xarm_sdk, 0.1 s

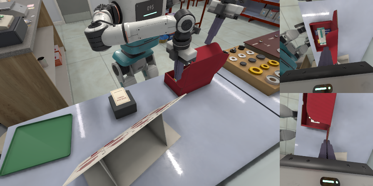R 505 -133 182, 2 12 -99, 99 -16 0, 2. L 488 92 280, -3 -26 -97, 99 -16 1, 0. Base. Camera 792 -577 603, -55 41 -73, 62 78 -3
right.set_servo_cartesian([504.9, -133.0, 182.0, 180.0, -6.9, 80.5])
right.set_gripper_position(13)
left.set_servo_cartesian([487.8, 92.2, 279.8, 179.6, 15.2, 81.0])
left.set_gripper_position(0)
base.move(0.0, 0.0, 0.0)

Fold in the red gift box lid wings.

right.set_servo_cartesian([505.5, -133.1, 182.0, 180.0, -7.1, 80.7])
right.set_gripper_position(3)
left.set_servo_cartesian([477.2, 93.7, 245.8, 180.2, 15.1, 81.0])
base.move(0.1, -0.1, 0.0)
